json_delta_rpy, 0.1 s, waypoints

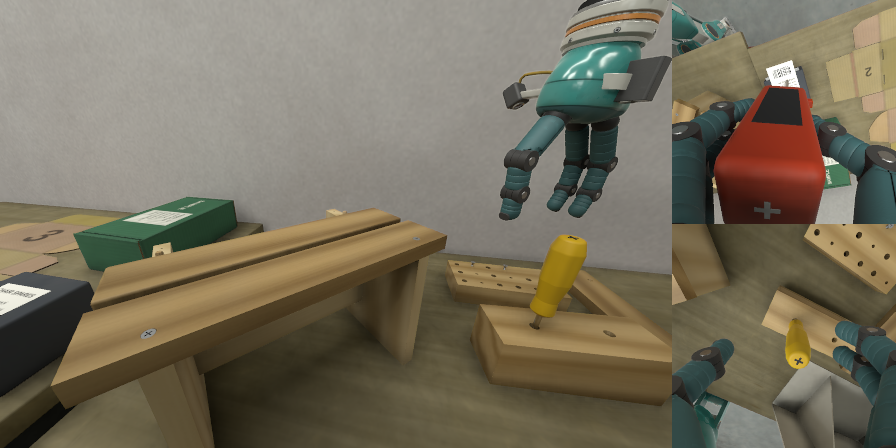R 463 -235 987, -1 5 -100, 36 -93 -5, 84, tips 0 -51 145, 12 50 147, -12 50 147. L 367 447 1203, -4 -4 -100, 55 84 -5, 34, tips 0 24 143, 12 -28 147, -12 -28 146. Base. Head 0 22. Camera 201 0 1068, 93 0 -38, 0 -100 0

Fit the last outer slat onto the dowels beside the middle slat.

{"right": {"position": {"x": 2.4, "y": -97.6, "z": 0.1}, "rotation": {"roll": 0.2, "pitch": 0.3, "yaw": -13.1}, "thumb": {"thumb_x": 0.0, "thumb_y": 0.4, "thumb_z": -0.2}, "index": {"index_x": 0.0, "index_y": 0.5, "index_z": -0.1}, "middle": {"middle_x": 0.0, "middle_y": 0.4, "middle_z": 0.0}}, "left": {"position": {"x": -0.5, "y": -0.2, "z": 0.2}, "grip": 0.16, "thumb": {"thumb_x": 0.0, "thumb_y": -42.9, "thumb_z": -26.0}, "index": {"index_x": 0.0, "index_y": 40.4, "index_z": -18.3}, "middle": {"middle_x": 0.0, "middle_y": 40.0, "middle_z": -17.0}}, "base": {"forward": 0.3, "left": 0.2, "turn_left": 0.0}, "head": {"pan": 0.7, "tilt": 0.0}}
